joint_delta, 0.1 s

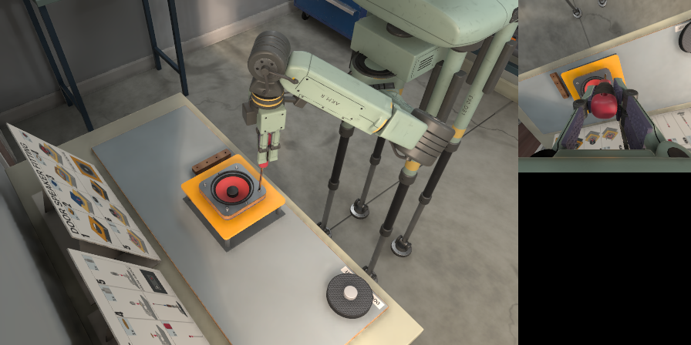R joints -62 112 59 97 60 114 150, 641 50 240, -1 -5 -100, 32 95 -5, 28. Torso joints 605. Base. Camera 1056 568 921, -40 -52 -75, -79 61 0

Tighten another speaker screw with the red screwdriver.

R499500502502500498493491 B500500500
